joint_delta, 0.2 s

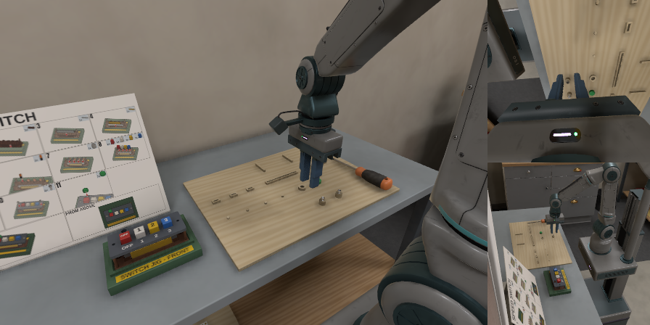R joints -11 -2 -25 131 -1 50 -103, 374 -76 945, 0 1 -100, 100 0 0, 21. Torso joints 431. Camera 14 280 1270, 77 -41 -49, -49 -87 -4

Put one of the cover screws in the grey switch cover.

R536532466513513459421500
